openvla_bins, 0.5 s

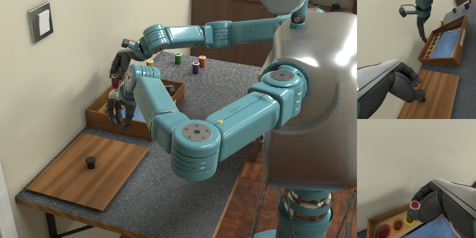R -210 -139 1558, -48 82 30, -35 -50 79, 21, tips 15 27 125, 21 62 126, 3 64 125. L -157 11 1289, -11 82 56, 60 50 -62, 18, tips 15 -31 124, 21 -64 125, 4 -64 125. Base. Camera 845, 1 -85 -53

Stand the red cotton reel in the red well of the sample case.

108 155 100 128 122 122 17 128 128 128 128 128 128 128 128 128 128 128 128 128 128 128 50 128 128 128 128 128 128 128 128 128 128 128 128
